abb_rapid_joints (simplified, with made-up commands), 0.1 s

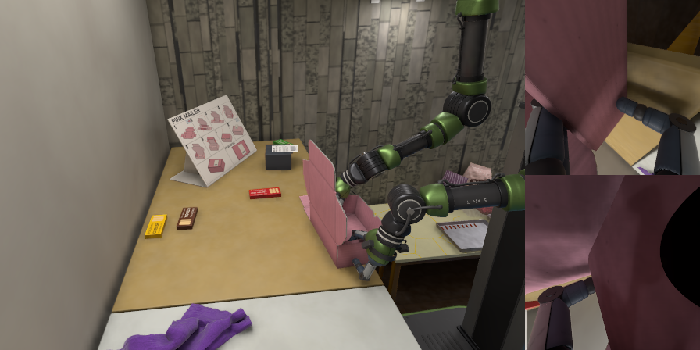R joints -5 -14 85 -46 -33 -45, 514 -189 14, 68 36 -64, -26 93 25, 0, tips 0 -7 126, 12 6 129, -12 8 129. L joints -17 -6 86 -8 -61 -67, 487 39 21, 30 -62 -73, 17 79 -59, 10, tips 0 13 125, 12 -14 128, -12 -13 129. Torso joints 755. Base. Camera 809 766 643, -11 -90 -43, -99 14 -4
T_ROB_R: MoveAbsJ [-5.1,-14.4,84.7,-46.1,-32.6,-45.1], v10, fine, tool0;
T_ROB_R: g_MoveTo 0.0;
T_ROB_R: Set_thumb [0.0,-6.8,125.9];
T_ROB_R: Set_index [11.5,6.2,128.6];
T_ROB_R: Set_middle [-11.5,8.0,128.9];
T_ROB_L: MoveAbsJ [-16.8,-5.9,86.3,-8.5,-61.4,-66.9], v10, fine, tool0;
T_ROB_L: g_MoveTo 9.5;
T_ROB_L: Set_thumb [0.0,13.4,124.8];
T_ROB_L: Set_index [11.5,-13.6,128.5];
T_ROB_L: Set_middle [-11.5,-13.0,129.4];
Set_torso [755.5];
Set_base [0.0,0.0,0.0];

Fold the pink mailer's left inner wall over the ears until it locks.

T_ROB_R: MoveAbsJ [-4.3,-14.2,83.1,-46.6,-30.1,-44.3], v80, fine, tool0;
T_ROB_R: Set_thumb [0.0,6.2,116.6];
T_ROB_R: Set_index [11.5,-5.6,122.6];
T_ROB_R: Set_middle [-11.5,-5.3,122.2];
T_ROB_L: MoveAbsJ [-16.6,-5.3,83.6,-7.7,-58.9,-67.3], v150, fine, tool0;
T_ROB_L: g_MoveTo 0.0;
T_ROB_L: Set_thumb [0.0,1.3,118.5];
T_ROB_L: Set_index [11.5,-3.7,123.5];
T_ROB_L: Set_middle [-11.5,-4.0,123.4];
Set_torso [754.5];
Set_base [-0.1,0.0,0.0];
